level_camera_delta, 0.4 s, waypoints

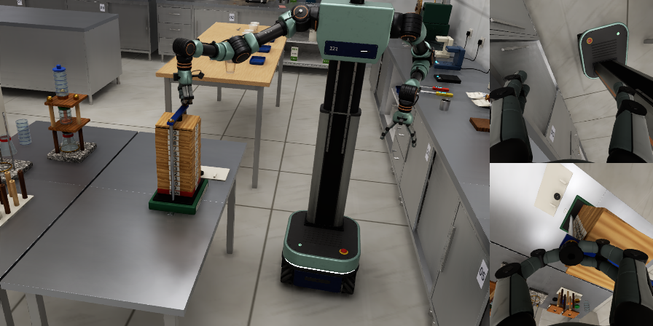R -223 680 1871, -1 100 0, 41 0 -91, 21, tips 0 -21 129, 12 17 130, -12 18 130. L 768 878 2033, 0 100 0, -89 0 46, 126, tips 0 75 145, 12 -74 147, -12 -74 147. Base. Camera 1085, 2 45 89, 100 -4 0

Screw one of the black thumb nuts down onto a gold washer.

R501502499499606500485t500510495i500493497m500492497 L500500500 B500500500
